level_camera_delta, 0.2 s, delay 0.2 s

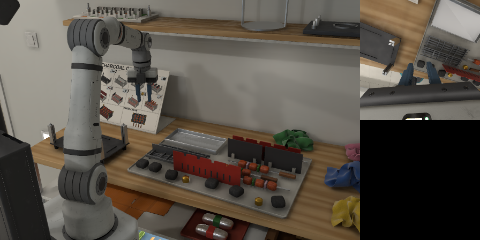R -156 526 1359, 0 100 -1, 100 0 -9, 30. Base. Camera 1638, -1 42 91, 100 3 0

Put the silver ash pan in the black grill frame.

R572531538500463499491 B500500500
